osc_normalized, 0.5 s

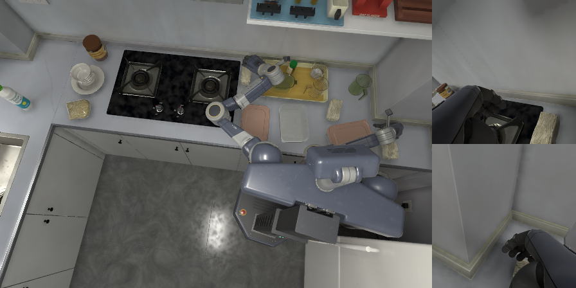R 507 -353 158, 49 12 -86, 29 -96 4, 78, tips 15 1 125, 21 93 126, 4 94 125, -12 94 122, -28 95 107. L 583 365 259, 26 10 -96, -54 -81 -23, 78, tips 15 0 125, 21 -93 126, 4 -93 125, -12 -94 122, -28 -95 107. Base. Camera -205 292 1422, 28 12 -95, 30 -95 -3

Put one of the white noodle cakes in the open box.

[-0.190, -0.322, -0.186, -0.008, 0.109, -0.027, -0.62, 0.000, 0.000, 0.000, 0.000, 0.000, 0.000, 0.000, 0.000, 0.000, 0.000, 0.000, 0.000, 0.000, 0.000, 0.000, 0.236, 0.116, -0.414, -0.015, -0.160, 0.522, -0.63, 0.000, 0.000, 0.000, 0.000, 0.000, 0.000, 0.000, 0.000, 0.000, 0.000, 0.000, 0.000, 0.000, 0.000, 0.000, 0.000, 0.000, 0.000]
